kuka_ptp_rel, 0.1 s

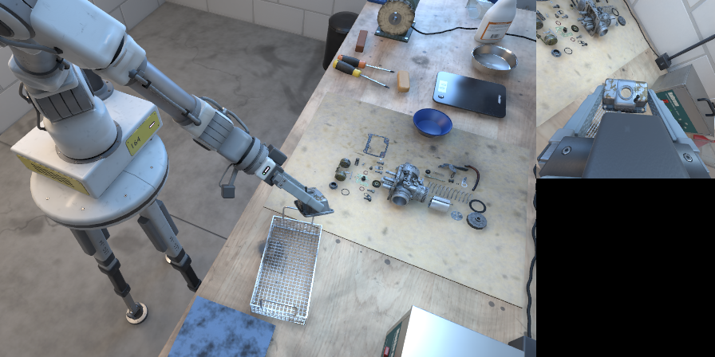R joints 35 33 45 134 -162 34 100, 548 59 1081, 78 13 -61, 54 -64 55, 74. Torso joints 406. Camera 644 -350 1699, -25 54 -80, 91 42 0

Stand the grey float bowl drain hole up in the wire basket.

PTP_REL {A1 4.60, A2 2.74, A3 3.07, A4 -0.14, A5 0.76, A6 -0.23, A7 -0.61}
GRIP(64.1)
